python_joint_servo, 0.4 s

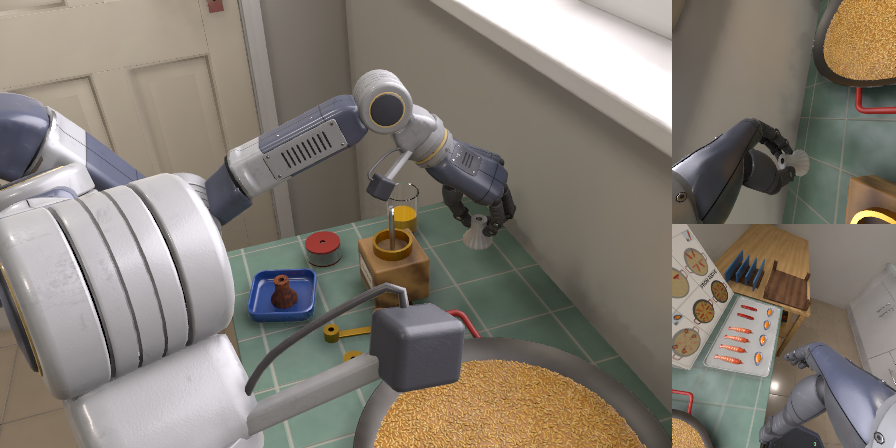R joints -55 83 65 108 -97 -87 44, 459 -257 279, 25 18 -95, -2 -98 -19, 96, tips 15 -12 123, 21 106 124, 4 106 125, -13 107 122, -28 104 102. L joints 28 46 -20 68 22 -70 -43, 659 345 114, 17 32 -93, -89 46 0, 13, tips 15 -34 124, 24 -63 125, 6 -60 125, -10 -43 56, -22 -42 51. Torso joints 571. Base. Camera 481 -352 633, -3 81 -58, 100 -3 -8
right.servo_j([-0.952, 1.445, 1.143, 1.880, -1.700, -1.522, 0.769])
right.gripper.move(0.096)
right.move_thumb(0.015, -0.012, 0.123)
right.move_index(0.021, 0.106, 0.124)
right.move_middle(0.004, 0.106, 0.125)
right.move_ring(-0.013, 0.107, 0.122)
right.move_little(-0.028, 0.104, 0.102)
left.servo_j([0.481, 0.797, -0.343, 1.184, 0.383, -1.213, -0.743])
left.gripper.move(0.013)
left.move_thumb(0.015, -0.034, 0.124)
left.move_index(0.024, -0.063, 0.125)
left.move_middle(0.006, -0.060, 0.125)
left.move_ring(-0.010, -0.043, 0.056)
left.move_little(-0.022, -0.042, 0.051)
torso.move(0.571)
base.move(0.000, 0.000, 0.000)

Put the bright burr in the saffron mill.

right.servo_j([-0.951, 1.445, 1.143, 1.879, -1.700, -1.522, 0.769])
left.servo_j([0.610, 0.767, -0.307, 1.513, 0.556, -1.564, -0.885])
left.gripper.move(0.000)
left.move_thumb(0.017, -0.049, 0.118)
left.move_index(0.023, -0.054, 0.122)
left.move_middle(0.006, -0.054, 0.122)
left.move_ring(-0.010, -0.043, 0.055)
left.move_little(-0.021, -0.041, 0.051)
